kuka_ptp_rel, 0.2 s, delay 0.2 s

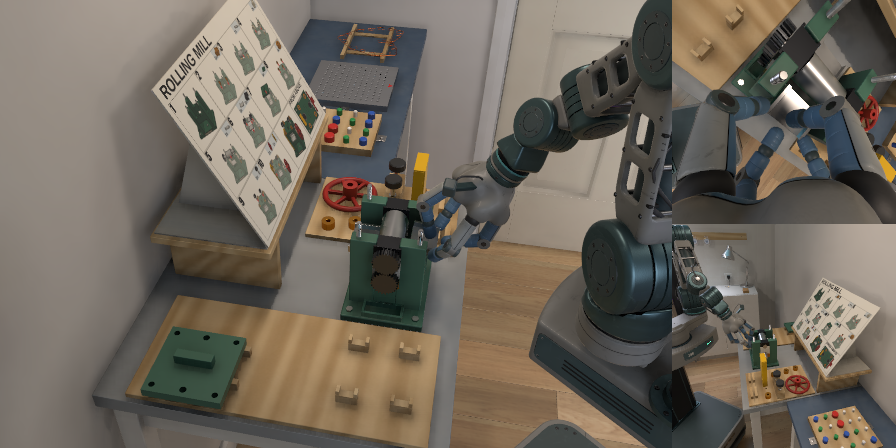R joints -94 124 2 144 -29 20 35, 366 161 118, 38 31 -87, 62 -79 0, 58, tips 0 -37 157, 16 0 150, 0 40 158, -13 0 149. Torso joints 592. Base. Camera -187 835 849, 60 -49 -63, -63 -77 0

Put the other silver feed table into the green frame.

PTP_REL {A1 -3.37, A2 1.62, A3 2.08, A4 -2.28, A5 0.50, A6 -0.57, A7 1.46}
GRIP(43.3)
SET_index({index_x 2.3, index_y 0.0, index_z 1.0})
SET_middle({middle_x 0.0, middle_y 2.0, middle_z 1.4})
SET_ring({ring_x -2.3, ring_y 0.0, ring_z 1.0})
